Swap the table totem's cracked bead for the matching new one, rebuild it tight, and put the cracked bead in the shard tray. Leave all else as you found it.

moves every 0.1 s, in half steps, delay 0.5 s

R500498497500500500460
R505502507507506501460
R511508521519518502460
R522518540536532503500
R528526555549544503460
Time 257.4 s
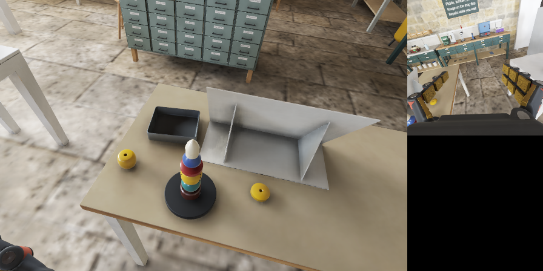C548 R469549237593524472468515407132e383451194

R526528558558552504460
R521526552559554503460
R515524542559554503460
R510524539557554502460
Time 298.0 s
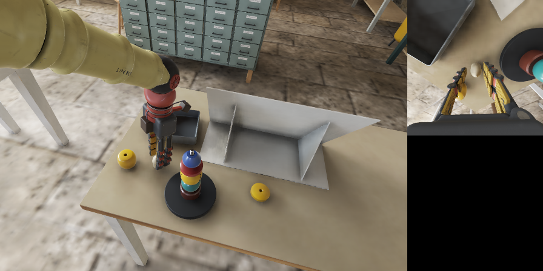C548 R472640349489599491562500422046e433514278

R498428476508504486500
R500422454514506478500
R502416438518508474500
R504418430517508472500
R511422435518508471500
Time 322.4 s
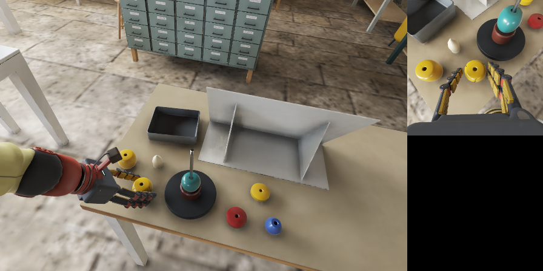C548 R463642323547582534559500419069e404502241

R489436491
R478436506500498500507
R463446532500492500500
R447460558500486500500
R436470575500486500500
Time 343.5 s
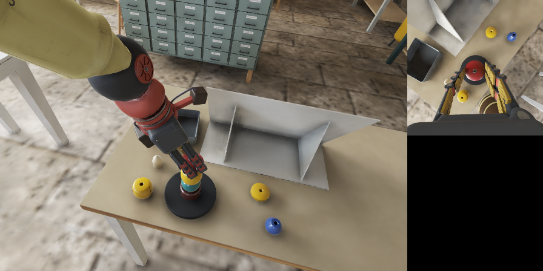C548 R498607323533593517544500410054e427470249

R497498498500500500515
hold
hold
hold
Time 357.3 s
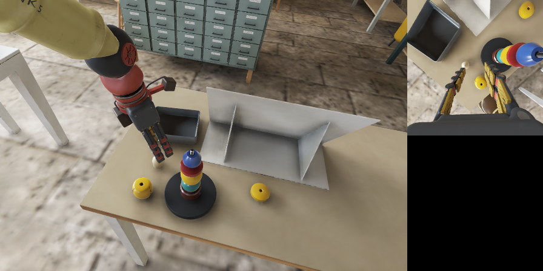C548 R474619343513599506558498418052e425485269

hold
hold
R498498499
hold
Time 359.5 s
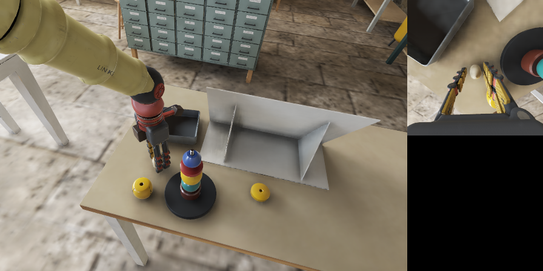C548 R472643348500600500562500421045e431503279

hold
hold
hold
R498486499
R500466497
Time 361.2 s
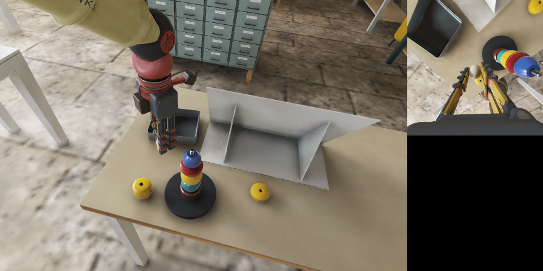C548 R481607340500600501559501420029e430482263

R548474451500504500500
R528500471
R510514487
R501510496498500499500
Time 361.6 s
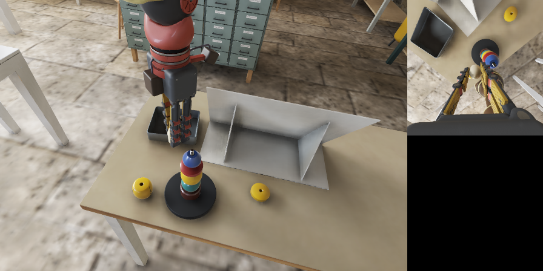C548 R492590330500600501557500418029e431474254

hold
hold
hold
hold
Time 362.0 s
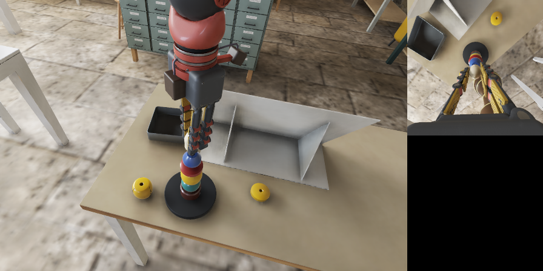C548 R499589324500600501555501417029e435474251

R498498499
R498500499
R497504500
R497504500
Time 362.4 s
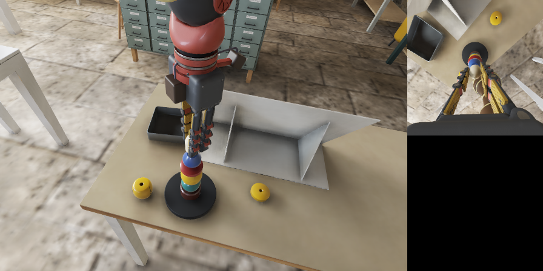C548 R499589324500600500555500417029e435474251

R498506499
R500504497
R498506496
R497506498
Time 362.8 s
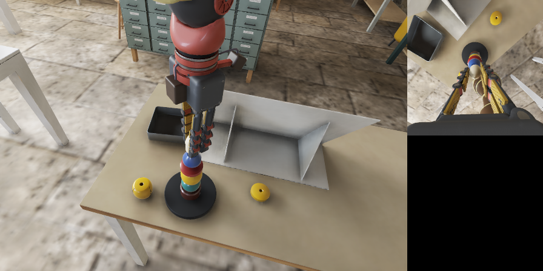C548 R499590324500600500555500417029e435474251

R497506498
R498506499
R498504499
hold
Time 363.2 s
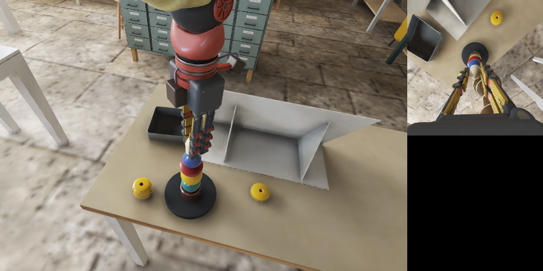C548 R499591324500600500555500417029e435475252

R498504499
hold
hold
R498504499500516500500
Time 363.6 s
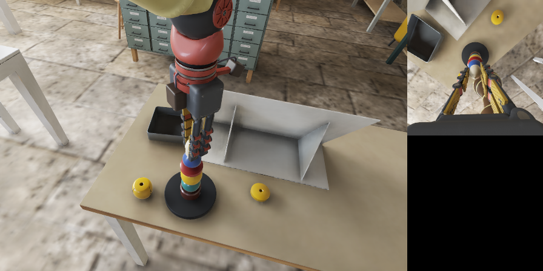C548 R499593324500600500555500417029e436475252

R500504497500536500500
R500504497500568500500
R500504497500596500500
R498504499500612500500
R500504500500614500500
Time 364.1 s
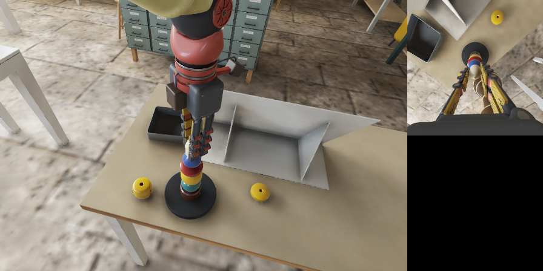C548 R499593324500600500555500416029e436476253

R500504500500614500500
R500504500500614500500
R500504500501614498500
R500504500501614498500
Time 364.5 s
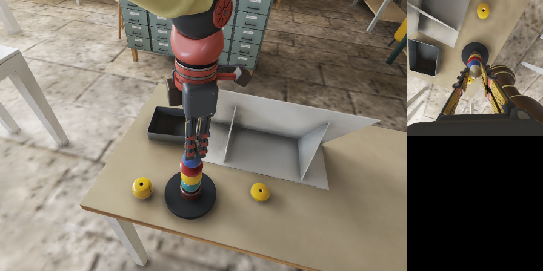C548 R499593324500600500505500400029e436476253

R502504501501614498500
R502504501501614498500
R503504500501614498500
R503504500501616498500
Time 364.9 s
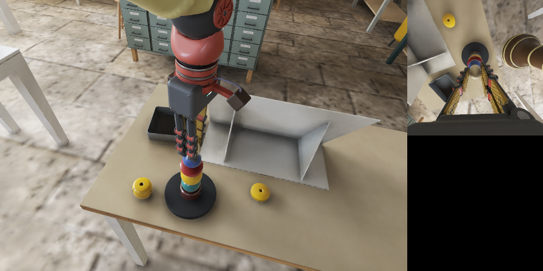C548 R499593323500600500432500427029e436476253

R503504500501616498500
R503504500501614498500
R503504500501614498500
R503504500501614498500
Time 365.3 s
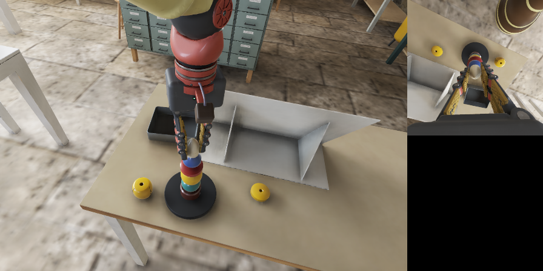C548 R499593323500600500400500498029e436476253

R504504498501614498500
R504504498501614498500
R504504498501614498500
R504504498501614498500
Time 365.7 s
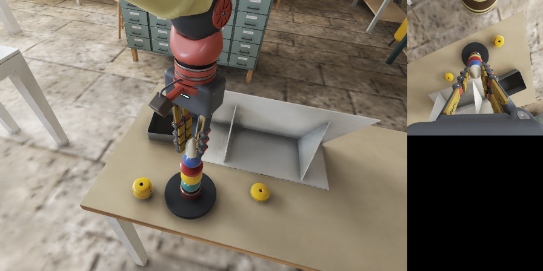C548 R499593323499600500423500564029e436476253

R502504497500616497500
R502504497500616497500
R502504497501614498500
R502504497501614498500
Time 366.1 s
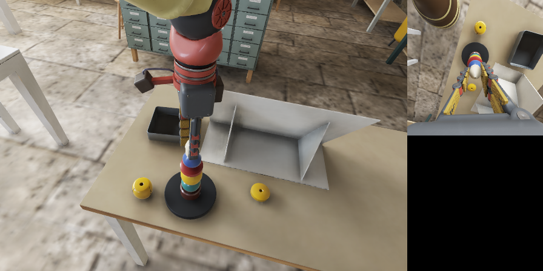C548 R498593323499600500492500600029e436476253

R502504497501614498500
R501504496501614498500
R501504496501614498500
R501504496501608498500
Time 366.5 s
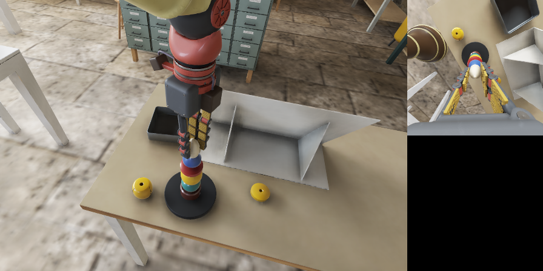C548 R498593324500600500574500568029e436476253

R501504496498570499500
R500504497498528499500
hold
hold
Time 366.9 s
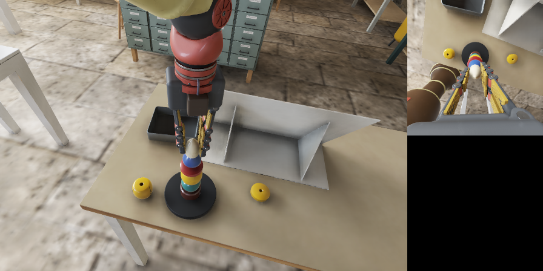C548 R499593324500600500600500504029e436476253

R498502496500506500514
R498500496501508498509
R498498496501492498500
R498496496498468499500
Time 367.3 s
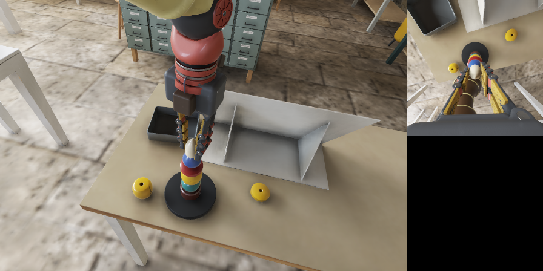C548 R499593324500600500589500455029e436477253

R498494496498434499500
R495494496500404500500
R497494495500390500500
R498494496500388500500
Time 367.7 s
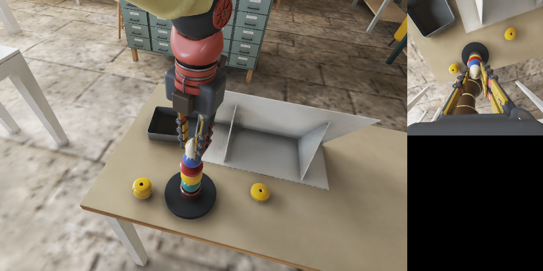C548 R499594324500600501589500455034e435476252

R498496496500388500500
R498496496500388500500
R500496497500388500500
R498496499500390500500
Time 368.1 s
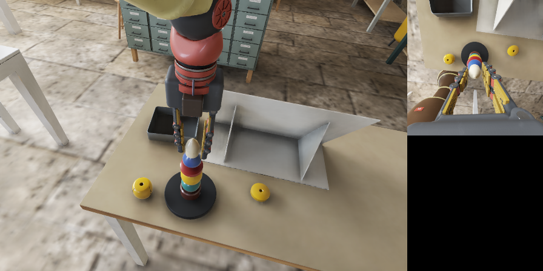C548 R499593324500600500599500513038e435476252

R497498498500390500500
R498496499500388500500
R500496497498388499500
R500496497498388499500
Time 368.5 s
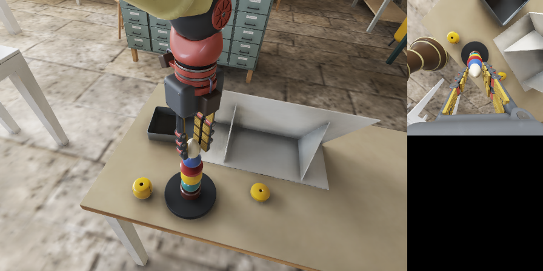C548 R499593323500600500560500580038e435476252

R498496499500388500500
R498496499500388500500
R500496497500388500500
R498496499500388500500
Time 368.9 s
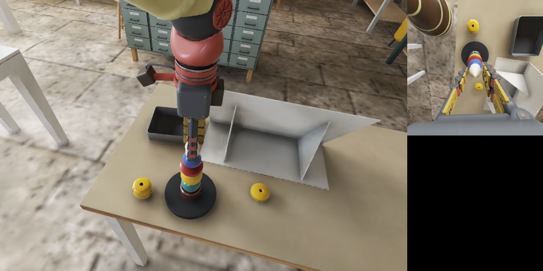C548 R499593323500600500485500599038e435476252

R498496499500388500500
R497498498498388499500
R497496498498388499500
R497496500500388500500
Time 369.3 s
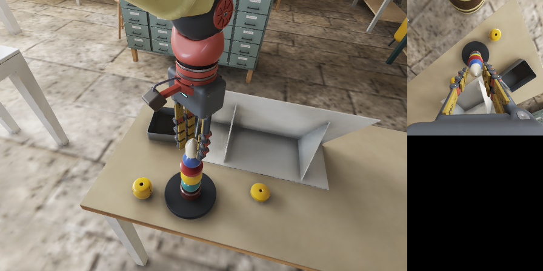C548 R499593323500600500419500558038e435476252

R498496499500388500500
R497496498500390500500
R497494498500390500500
R497496498500388500500
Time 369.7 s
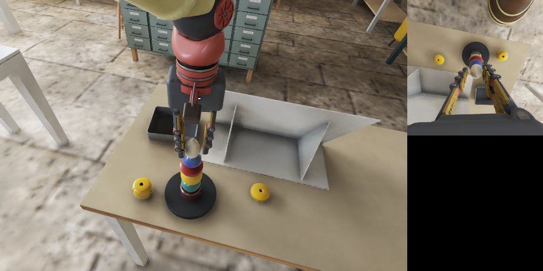C548 R499593324500600500402500482038e435477252

R497496498500388500500
R497496498500388500500
R496496499500388500500
R497496498500394500486
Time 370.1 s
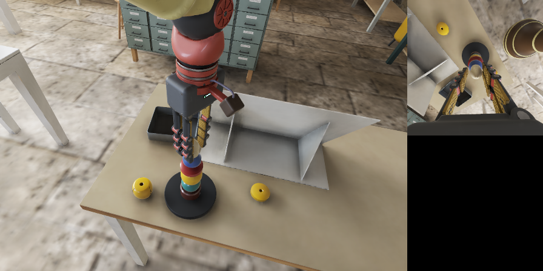C548 R499593324500600500444500417038e435477252

R497496498500424500500
R500496497500462500500
R498496499500500500500
R498496499500530500500
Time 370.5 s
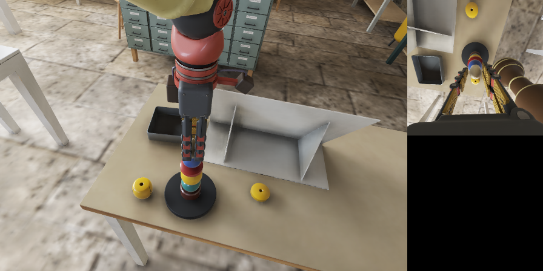C548 R499593324500600500510500401038e435477252

R498496499501568498500
R498496499501596498500
R498496499501610498494
R498496499502612501500
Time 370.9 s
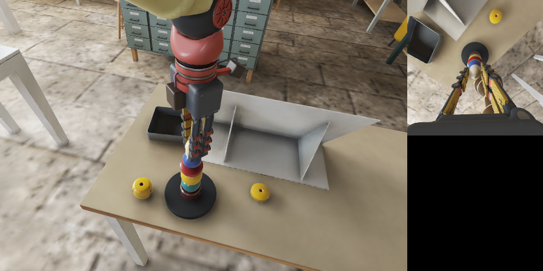C548 R499593324500600500551500414030e435477252

R500496500503614500500
R500496500501614498500
R500496500501614498500
R500496500501614498500
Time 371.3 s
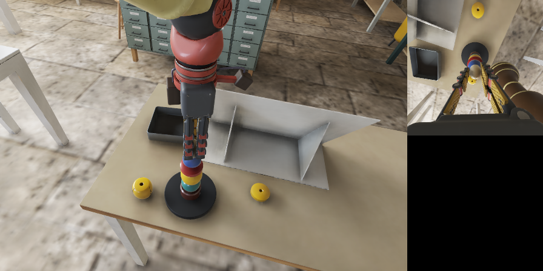C548 R499593324500600500494500400030e435477252

R502496501501614498500
R502496501501614498500
R502496501501614498500
R502496501502612497500
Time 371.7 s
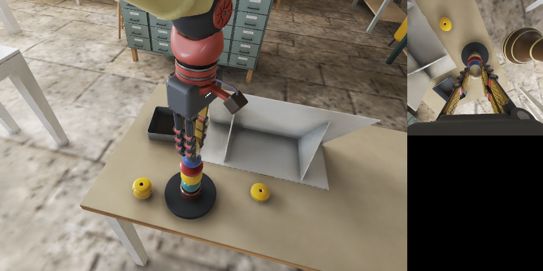C548 R499593323500600499424500435029e435477252

R503496500502612497500
R503496500502614497500
R503496500501614498500
R503496500501614498500
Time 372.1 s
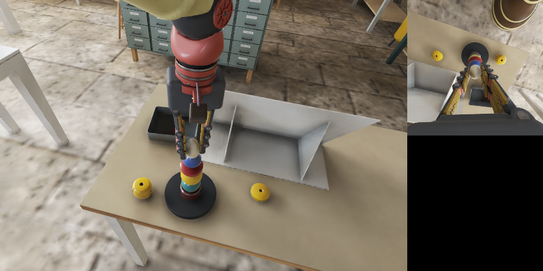C548 R499593323499600499400499510029e436478252

R503496500501614498500
R504496498501614498500
R504496498500614497500
R502496497500614497500
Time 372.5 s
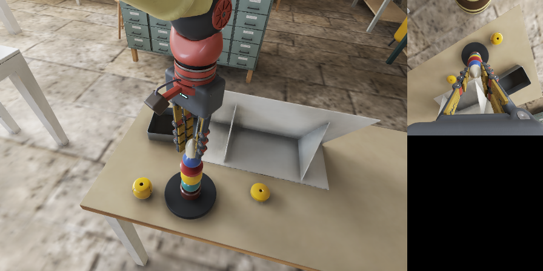C548 R498593323499600500430500572029e435477252

R502496497501614498500
R502496497501614498500
R502496497501612498500
R501496496501612498500
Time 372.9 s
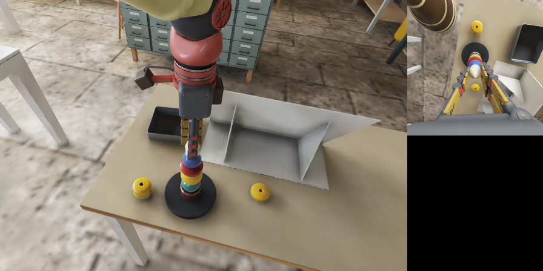C548 R498593324499600500513500599029e435477252

R501496496501614498500
R501496496500614500500
R501496496498614499500
R501496496498606499500
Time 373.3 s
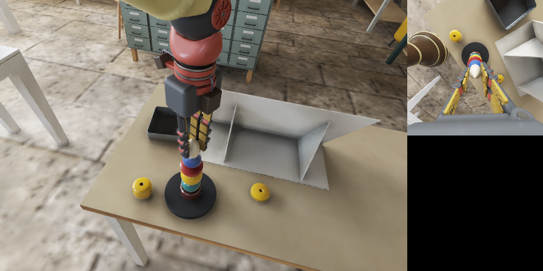C548 R499593324499600500580500560029e435477252

R498496496501570498500
R498496496e509492512
Re510494513
Re512496514
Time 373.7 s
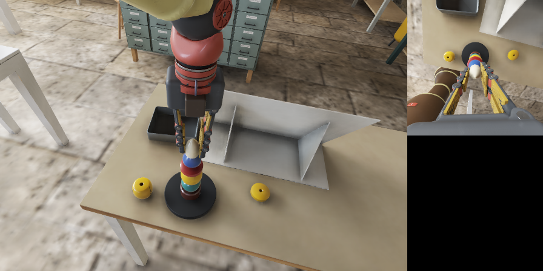C548 R499594324499600500600501494029e435477252

hold
hold
R498496496498506499514
R498496496498506499508
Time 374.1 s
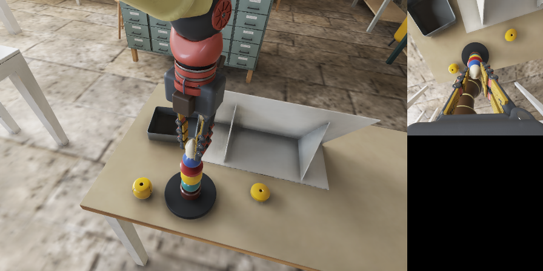C548 R499594324500600501589500455029e435477252

R498496496500490500500
R498496496500468500500
R498496496498434499500
R497496498498406499500
R496498499500390500500
R498496499500388500500
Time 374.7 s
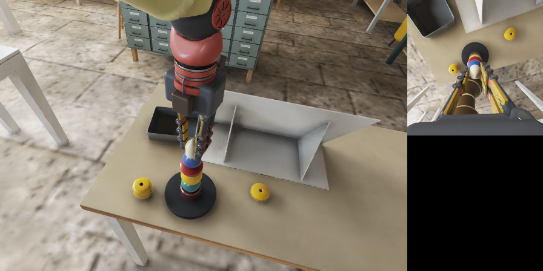C548 R499594324500600501589500455031e435477252

R500496497500388500500
R498496496500388500500
R498496496500388500500
R500494497500388500500
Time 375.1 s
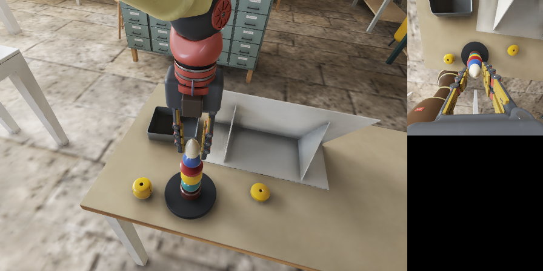C548 R499594324500600500599500512038e435477252

R500496497500388500500
R500496497500388500500
R498496499500388500500
R498496499500388500500
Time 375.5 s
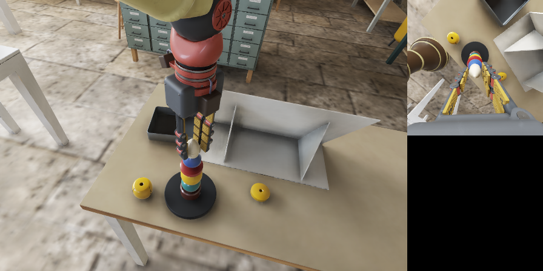C548 R499594323500600500560500580038e435477252

R497498498498388499500
R498496499498388499500
R498494499500388500500
R500496497500388500500
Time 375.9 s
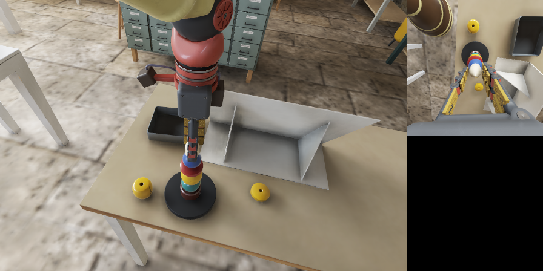C548 R499594323500600500495500600038e435477252

R500496497500390500500
R498496499500390500500
R497496500500388500500
R497498498500388500500
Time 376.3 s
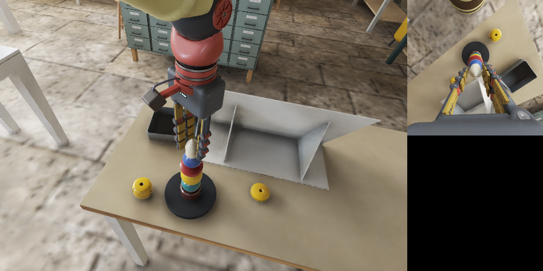C548 R499593324500600500418500558038e435478252

R497496498500388500500
R497496498500388500500
R496496499500388500500
R496496499500388500500
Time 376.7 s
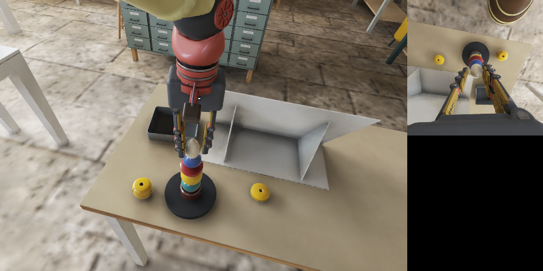C548 R500593324500600500400500493038e435478252

R497496498500388500500
R497496498500388500500
R497496498500388500500
R497496498500394500486
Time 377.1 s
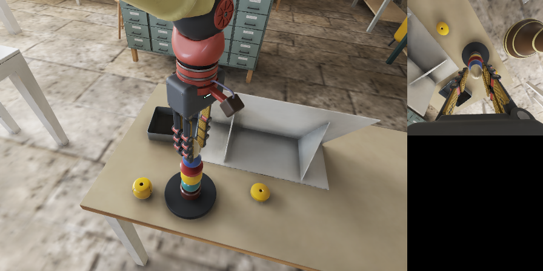C548 R499594324500600500436500423038e435478252

R497496498500426500500
R497496498501462498500
R498496496501500498500
R498496496500530500500
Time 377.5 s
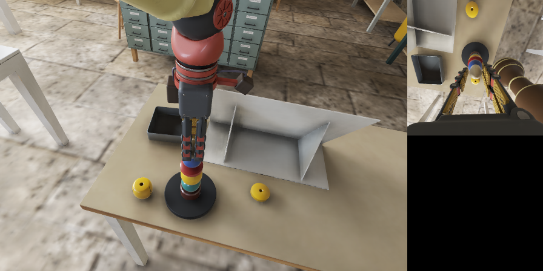C548 R499594324500600500511500401038e435478252

R498496499500566500500
R498496499500596500500
R498496499501610498500
R500496500501614498500
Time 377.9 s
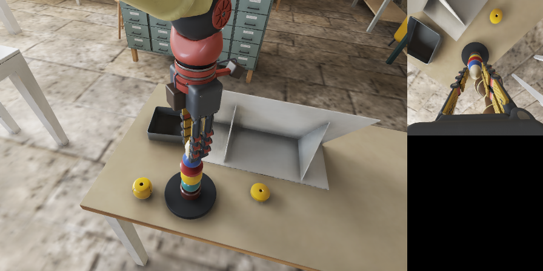C548 R499594324500600500551500414031e435478252

R500496500501612498500
R500496500503612500500
R500496500503612500500
R500496500503614500500
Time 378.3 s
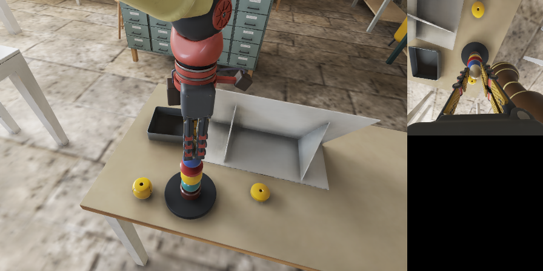C548 R499594324500600500494500400029e435478252

R500496500501614498500
R500496500501612498500
R502496501501612498500
R503496500501612498500
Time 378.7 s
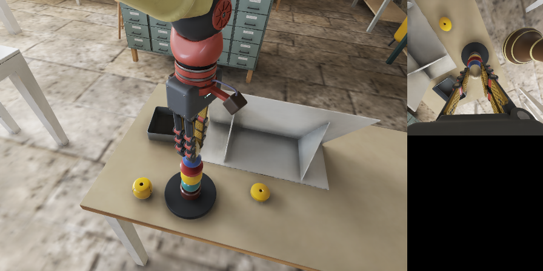C548 R499594323500600500424500435029e435478252

R503496500501614498500
R503496500501614498500
R501496498501612498500
R501496498501612498500
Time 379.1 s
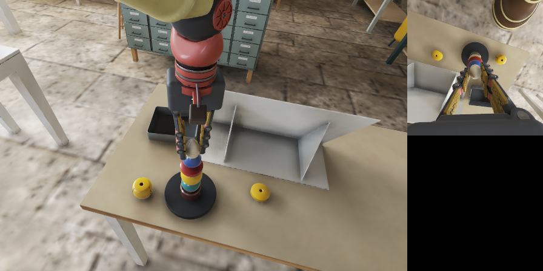C548 R499594323499600500400499510029e435478252

R501496498500612497500
R501496498500614497500
R501496498500614497500
R502496497501612498500
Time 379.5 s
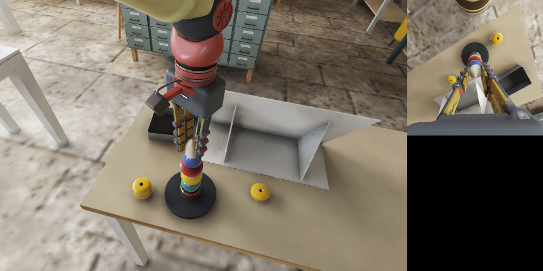C548 R499594323499600500438500578029e435478252

R502496497501612498500
R502496497501612498500
R500496497501614498500
R500496497501614498500
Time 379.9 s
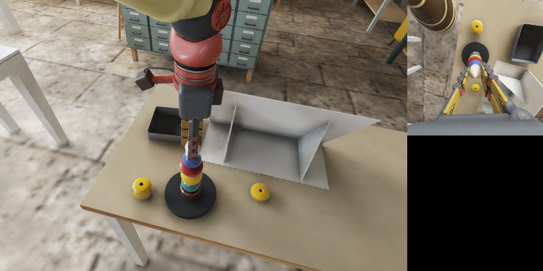C548 R498594324500600500513500599029e435478252

R500496497501612498500
R500496497501612498500
R500496497501612498500
R500496497500606497500
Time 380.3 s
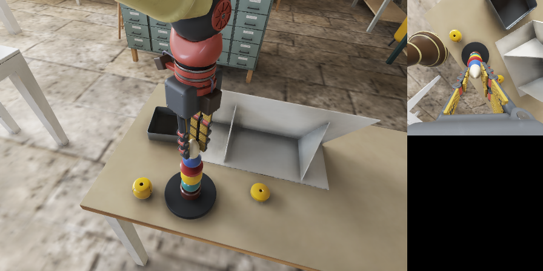C548 R499594324499600500580500559029e435478252

R500496497498568499500
R500494497498528499500
hold
hold
